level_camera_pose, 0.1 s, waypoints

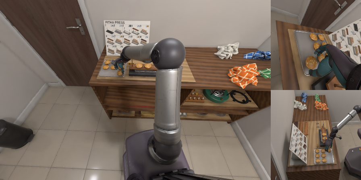R -129 546 621, 0 100 0, -68 0 74, 62, tips 15 8 124, 23 85 126, 7 85 125, -10 41 66, -22 39 59. Base. Camera 600, 0 80 61, 100 0 0
R468637405500600500432500574062t500500500i500500500m500500500r500500500l500500500 B500500500

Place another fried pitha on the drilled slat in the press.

R468639405500600500433500574062
